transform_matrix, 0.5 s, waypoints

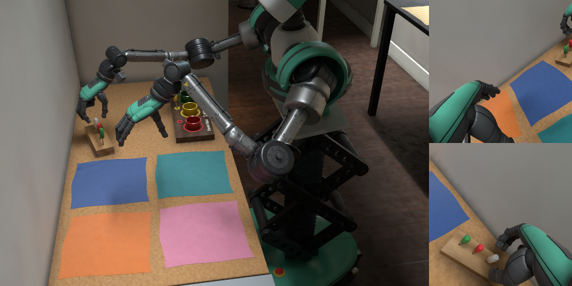R 707 -94 900, 0 -1 -100, 95 30 -1, 40, tips 15 19 125, 24 74 125, 6 74 125, -10 40 66, -21 39 60. L 540 254 1026, 0 0 -100, -100 0 0, 96, tips 15 12 123, 21 -106 124, 4 -106 125, -12 -107 122, -28 -104 102. Base. Camera 500 1403 1763, -11 -82 -56, -99 15 -1
right matrix: -0.304 0.953 -0.002 0.707 0.953 0.304 -0.011 -0.094 -0.010 -0.005 -1.000 0.900; gripper: 0.040; thumb: 0.015 0.019 0.125; index: 0.024 0.074 0.125; middle: 0.006 0.074 0.125; ring: -0.010 0.040 0.066; little: -0.021 0.039 0.060
left matrix: -0.002 -1.000 -0.001 0.540 -1.000 0.002 -0.001 0.254 0.001 0.001 -1.000 1.026; gripper: 0.096; thumb: 0.015 0.012 0.123; index: 0.021 -0.106 0.124; middle: 0.004 -0.106 0.125; ring: -0.012 -0.107 0.122; little: -0.028 -0.104 0.102
base: 0.000 0.000 0.000

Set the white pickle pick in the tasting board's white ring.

right matrix: -0.302 0.953 0.003 0.706 0.953 0.302 -0.009 -0.094 -0.009 0.000 -1.000 0.882; thumb: 0.015 0.019 0.124; middle: 0.006 0.075 0.125
left matrix: -0.002 -1.000 -0.001 0.540 -1.000 0.002 -0.001 0.254 0.001 0.001 -1.000 1.027
